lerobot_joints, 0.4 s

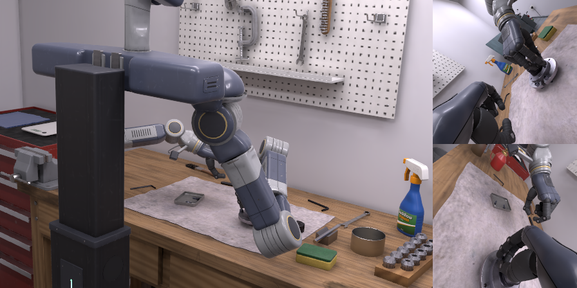R joints 65 32 -84 112 53 -76 -36, 407 -94 69, 11 0 -99, 38 93 5, 0, tips 15 40 124, 25 55 126, 6 53 125, -10 41 59, -21 41 54. L joints 56 46 -86 96 83 -42 -62, 502 39 101, 40 -32 -86, -15 90 -40, 9, tips 18 -30 106, 18 -64 108, 6 -44 74, -10 -40 66, -21 -39 60. Torso joints 679. Base. Camera -932 -956 677, 78 57 -26, 60 -80 4
{"right_j1.pos": 64.8, "right_j2.pos": 32.3, "right_j3.pos": -83.9, "right_j4.pos": 112.3, "right_j5.pos": 52.9, "right_j6.pos": -76.0, "right_j7.pos": -35.7, "right_grip.pos": 0, "right_thumb_x.pos": 14.8, "right_thumb_y.pos": 39.7, "right_thumb_z.pos": 123.7, "right_index_x.pos": 24.6, "right_index_y.pos": 55.4, "right_index_z.pos": 125.9, "right_middle_x.pos": 5.7, "right_middle_y.pos": 53.4, "right_middle_z.pos": 125.0, "right_ring_x.pos": -10.0, "right_ring_y.pos": 41.4, "right_ring_z.pos": 59.4, "right_little_x.pos": -21.1, "right_little_y.pos": 40.5, "right_little_z.pos": 53.9, "left_j1.pos": 55.6, "left_j2.pos": 46.0, "left_j3.pos": -86.5, "left_j4.pos": 96.2, "left_j5.pos": 83.0, "left_j6.pos": -42.1, "left_j7.pos": -62.1, "left_grip.pos": 9, "left_thumb_x.pos": 18.1, "left_thumb_y.pos": -30.1, "left_thumb_z.pos": 106.1, "left_index_x.pos": 17.8, "left_index_y.pos": -63.7, "left_index_z.pos": 107.6, "left_middle_x.pos": 6.2, "left_middle_y.pos": -43.8, "left_middle_z.pos": 74.4, "left_ring_x.pos": -9.9, "left_ring_y.pos": -39.9, "left_ring_z.pos": 65.9, "left_little_x.pos": -21.0, "left_little_y.pos": -38.9, "left_little_z.pos": 59.7, "t1.pos": 679.0, "forward.pos": 0.0, "left.pos": 0.0, "turn_left.pos": 0.0}

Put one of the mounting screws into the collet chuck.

{"right_j1.pos": 65.3, "right_j2.pos": 31.9, "right_j3.pos": -84.3, "right_j4.pos": 111.9, "right_j5.pos": 53.1, "right_j6.pos": -75.7, "right_j7.pos": -36.4, "right_grip.pos": 0, "right_thumb_x.pos": 15.2, "right_thumb_y.pos": 43.1, "right_thumb_z.pos": 122.6, "right_index_x.pos": 23.5, "right_index_y.pos": 51.8, "right_index_z.pos": 124.7, "right_middle_x.pos": 5.8, "right_middle_y.pos": 52.6, "right_middle_z.pos": 124.8, "right_ring_x.pos": -10.1, "right_ring_y.pos": 41.3, "right_ring_z.pos": 59.2, "right_little_x.pos": -20.6, "right_little_y.pos": 40.6, "right_little_z.pos": 54.1, "left_j1.pos": 55.6, "left_j2.pos": 46.0, "left_j3.pos": -86.5, "left_j4.pos": 96.2, "left_j5.pos": 83.0, "left_j6.pos": -42.1, "left_j7.pos": -62.1, "left_grip.pos": 9, "left_thumb_x.pos": 18.2, "left_thumb_y.pos": -30.9, "left_thumb_z.pos": 106.1, "left_index_x.pos": 17.8, "left_index_y.pos": -63.5, "left_index_z.pos": 107.5, "left_middle_x.pos": 6.2, "left_middle_y.pos": -43.1, "left_middle_z.pos": 73.7, "left_ring_x.pos": -10.0, "left_ring_y.pos": -40.2, "left_ring_z.pos": 65.1, "left_little_x.pos": -20.7, "left_little_y.pos": -38.8, "left_little_z.pos": 59.8, "t1.pos": 679.0, "forward.pos": 0.0, "left.pos": 0.0, "turn_left.pos": 0.0}
